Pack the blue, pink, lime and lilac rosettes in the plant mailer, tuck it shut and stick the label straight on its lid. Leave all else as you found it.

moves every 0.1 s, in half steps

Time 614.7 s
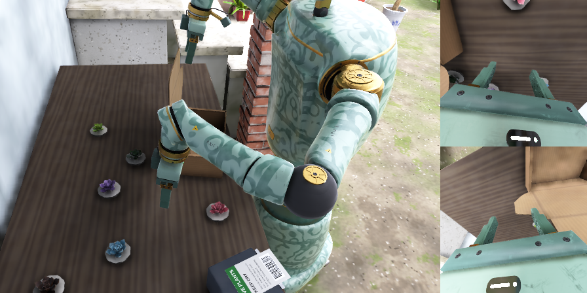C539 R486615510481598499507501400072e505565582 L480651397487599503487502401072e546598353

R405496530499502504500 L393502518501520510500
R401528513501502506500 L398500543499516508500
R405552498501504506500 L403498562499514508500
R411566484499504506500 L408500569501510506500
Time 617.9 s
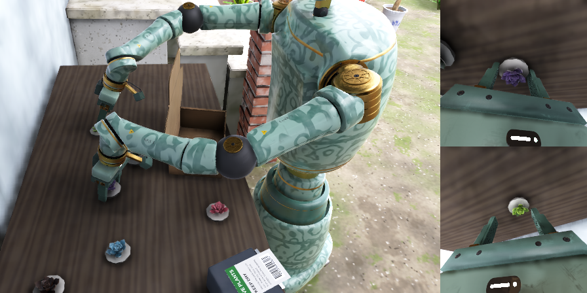C539 R422661482464593501496500400072e487595536 L440672416480598507470501405059e519611387

L500506498
hold
hold
R498508486500502500497 L506482497498500500496
R493520475 L511454495498500500509
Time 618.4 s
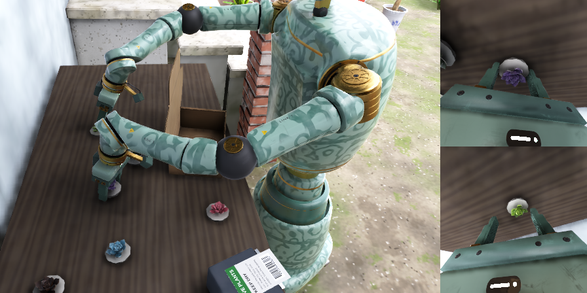C539 R421662481465593502496500400069e487595534 L441669416480598506470500405058e519611386

R489532478500500500497 L517420492
R487540492 L530406488
R486542502500500500497 L550416472500498500500
R488536502 L570438457500494500500
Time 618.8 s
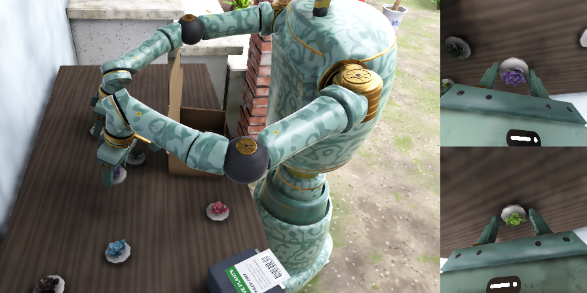C539 R418671479465594502496500400063e488601527 L449653412479598505471499404059e523604376

R492520499500500502497 L585458449502494498500
L593468450502494498500
R500500500500500502497 L600476457500494498500
R500500502500500500500 L603482469498492498500
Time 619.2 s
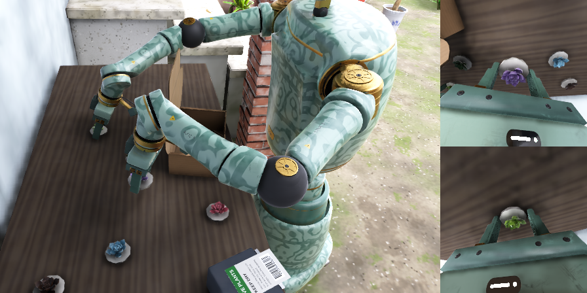C539 R418672479464593502496500400057e489603525 L468647402479598505476500403059e537600360

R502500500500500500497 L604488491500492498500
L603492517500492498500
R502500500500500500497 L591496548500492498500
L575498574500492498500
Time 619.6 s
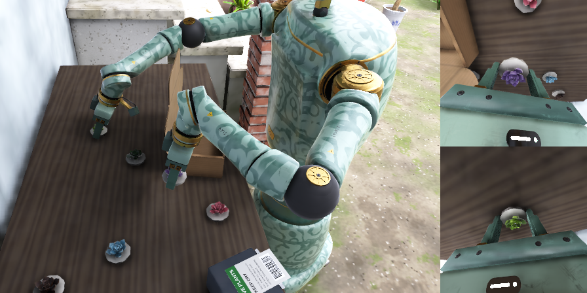C539 R418672479464593502496500400052e489603525 L488646407479598504482500402059e548598352

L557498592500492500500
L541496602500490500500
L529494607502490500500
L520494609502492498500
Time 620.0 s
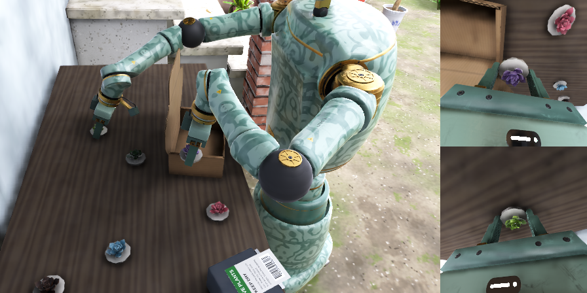C539 R418672479464593502496500400052e489603525 L496645428479598502489500401059e538595358

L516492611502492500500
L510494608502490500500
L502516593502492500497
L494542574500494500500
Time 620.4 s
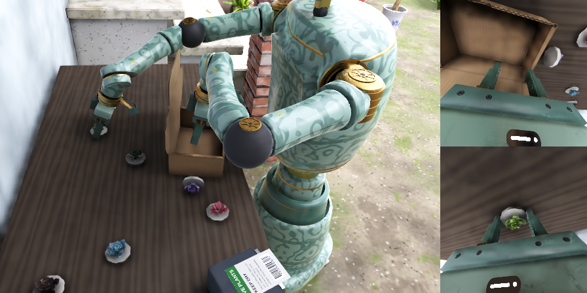C539 R418672479464593502496500400052e489603525 L497647449479598501495499400055e523592375

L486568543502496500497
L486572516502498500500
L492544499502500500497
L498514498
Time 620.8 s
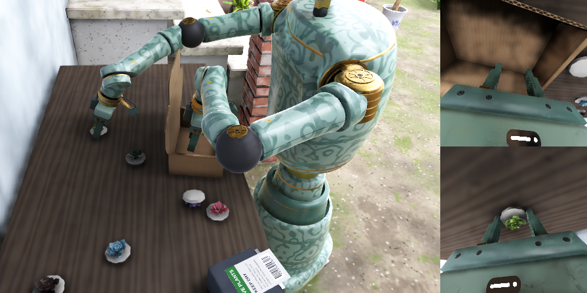C539 R418672479464593502496500400052e489603525 L495658452479598501496500400049e520600381

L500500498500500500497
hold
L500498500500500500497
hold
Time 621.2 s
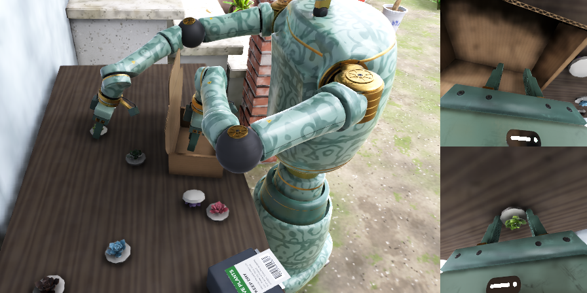C539 R418672479464593502496500400052e489603525 L495658452480598501496500400043e520600380

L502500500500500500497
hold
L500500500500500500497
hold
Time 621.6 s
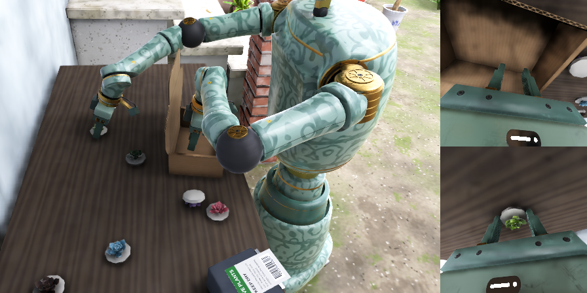C539 R418672479464593502496500400052e489603525 L495658452480598501496500400037e520601380

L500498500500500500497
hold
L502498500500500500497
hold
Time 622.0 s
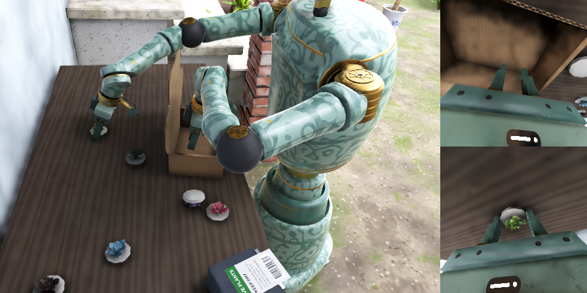C539 R418672479464593502496500400052e489603525 L495658452480598501496500400031e520600380

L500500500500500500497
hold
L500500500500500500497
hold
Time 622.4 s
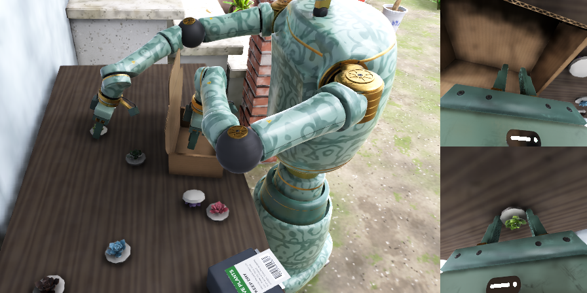C539 R418672479464593502496500400052e489603525 L495658452480598501496500400025e520601380

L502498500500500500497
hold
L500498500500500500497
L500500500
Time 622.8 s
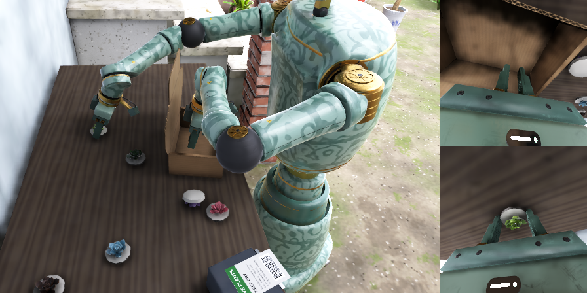C539 R418672479464593502496500400052e489603525 L495658452480598501496500400019e520600380

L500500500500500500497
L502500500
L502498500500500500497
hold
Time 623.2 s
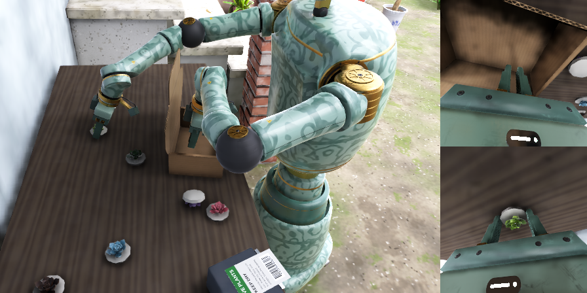C539 R418672479464593502496500400052e489603525 L495658452480598501496500400013e520600380

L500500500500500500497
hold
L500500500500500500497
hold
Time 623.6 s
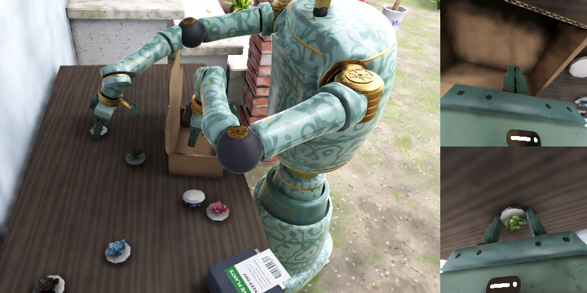C539 R418672479464593502496500400052e489603525 L495658452480598501496500400002e520600380

R502494500 L502492500500500502540
R508476499 L508472501500500502540
R518452500 L512448498500500500540
R528428502 L513430479500500500530
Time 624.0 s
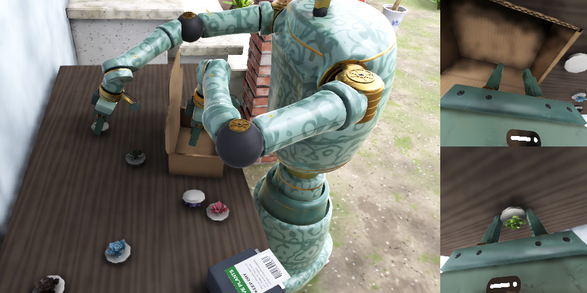C539 R420666479464593502496500400052e488599528 L497651451479598501496500400057e520596380

R532412504 L510428455
R530406514 L500454425
R527406526500498500500 L490482402
R523410537 L484498391e570518424
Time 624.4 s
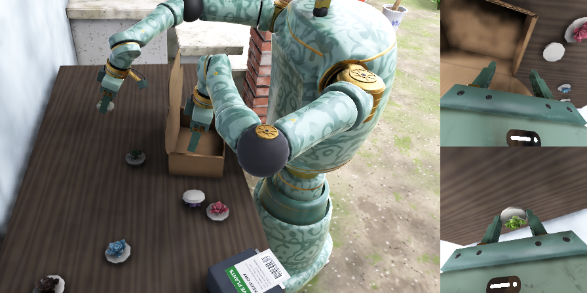C539 R426647483464593501497500400052e487586539 L496643435479598501496501400072e528590367

R522410545500498498500 L482500391e571520435
R522410549500498498500 L480500392498500498500e568516444
R520410549500496498500 L475500394
R520412549 L469502397
